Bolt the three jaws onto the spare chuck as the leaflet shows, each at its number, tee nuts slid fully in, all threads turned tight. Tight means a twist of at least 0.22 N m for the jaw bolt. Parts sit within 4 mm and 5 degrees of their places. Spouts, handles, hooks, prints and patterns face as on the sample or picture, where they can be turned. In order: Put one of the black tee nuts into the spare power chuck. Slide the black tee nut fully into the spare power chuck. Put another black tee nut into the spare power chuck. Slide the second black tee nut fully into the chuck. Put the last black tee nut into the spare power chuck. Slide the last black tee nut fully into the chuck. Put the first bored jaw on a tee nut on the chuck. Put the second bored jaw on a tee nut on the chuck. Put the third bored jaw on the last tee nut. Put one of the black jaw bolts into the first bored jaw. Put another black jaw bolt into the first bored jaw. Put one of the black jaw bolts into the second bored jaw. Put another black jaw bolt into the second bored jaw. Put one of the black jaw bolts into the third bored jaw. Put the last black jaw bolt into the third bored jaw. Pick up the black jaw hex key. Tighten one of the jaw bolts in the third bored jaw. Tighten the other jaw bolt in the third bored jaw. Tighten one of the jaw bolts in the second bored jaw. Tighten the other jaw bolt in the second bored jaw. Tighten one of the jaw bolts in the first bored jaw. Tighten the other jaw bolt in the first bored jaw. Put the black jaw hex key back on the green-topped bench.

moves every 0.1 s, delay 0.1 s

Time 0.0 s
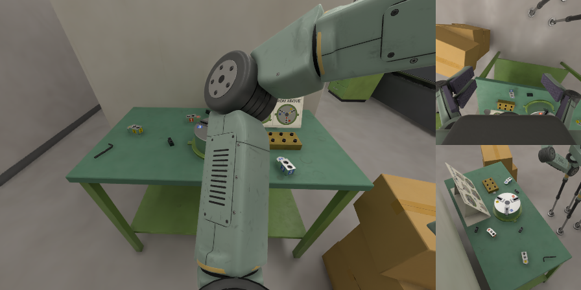C539 R577548266509599510401510490120e510528311

hold
R500502501
R501505503499500501500
R501514508
R502526512498500502500
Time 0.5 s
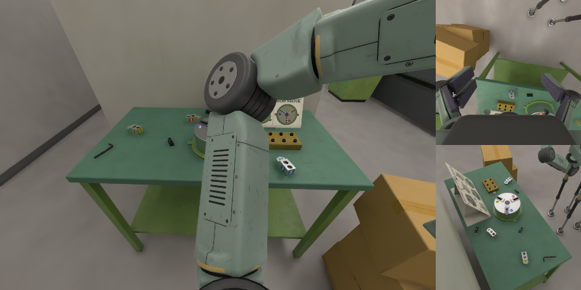C539 R577551267508599510401509490120e510530313

R503537516496500503500e496524517
R504544519496500503500e496530519
R504549521496500503500e495533519
R503546520496500503500e494531516
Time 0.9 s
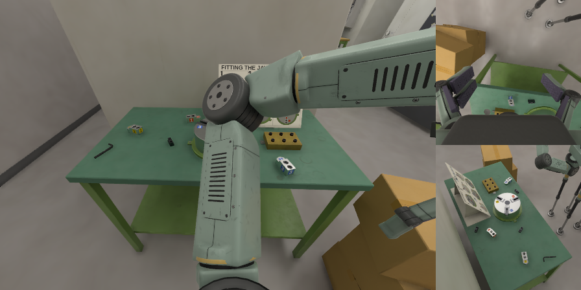C539 R578569275503600504401503490120e508542320

R503537516496500502500e495526512
R502525511498500502500e497518508
R501513506
R500505502500500500500
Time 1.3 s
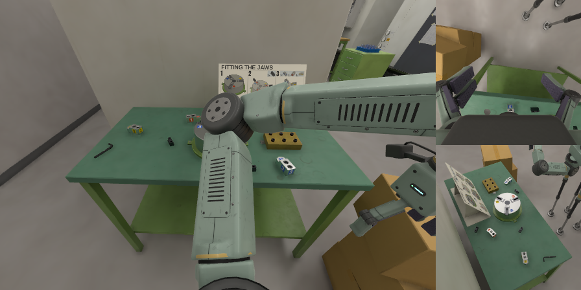C539 R579581280500600500401500490120e506550324

hold
hold
hold
B503502500
B510507500
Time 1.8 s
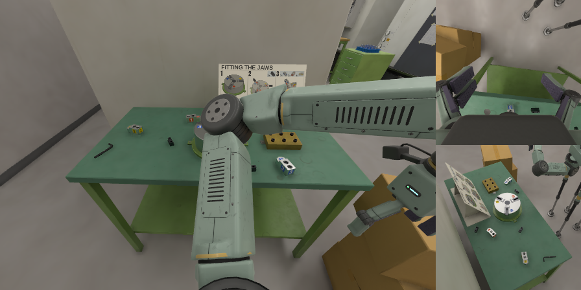C539 R579581280500600500401500490120e506550324

B519513500
B529520500
B537525500
B544530500
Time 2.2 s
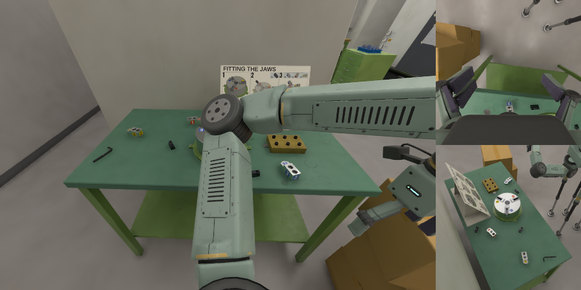C539 R579581280500600500401500490120e505550327

B550534500
B552536500
B555538500
B555538500
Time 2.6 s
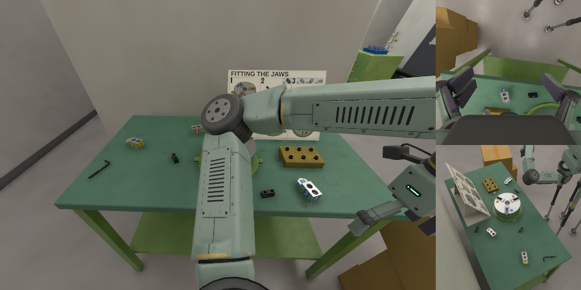C539 R579581280500600500401500490120e506550324

B553536500
B549534500
B542529500
B536525500
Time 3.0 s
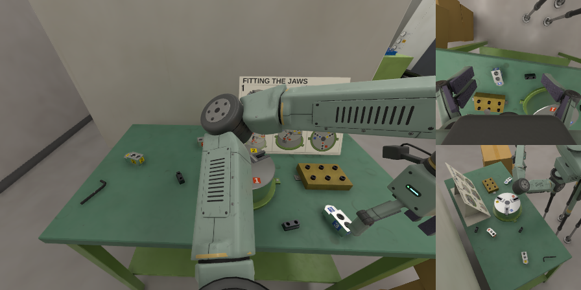C539 R579581280500600500401500490120e505550326

B528519501
B519513501
B509507500
hold
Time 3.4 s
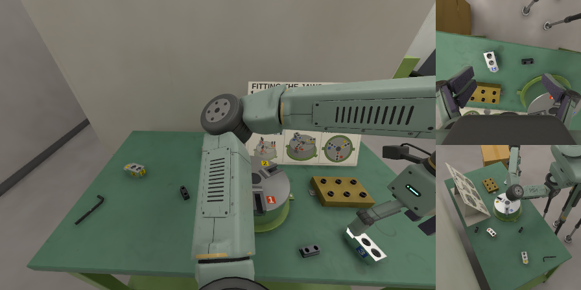C539 R579581280500600500401500490120e506550324

hold
hold
hold
hold
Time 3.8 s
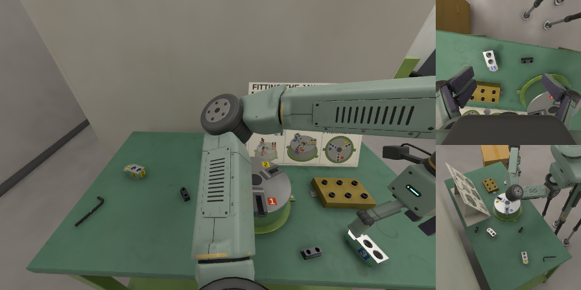C539 R579581280500600500401500490120e506550324

hold
R495500502500504500500e494500500
R489500505500508500500e485498499
R479500510500515500500e471498498
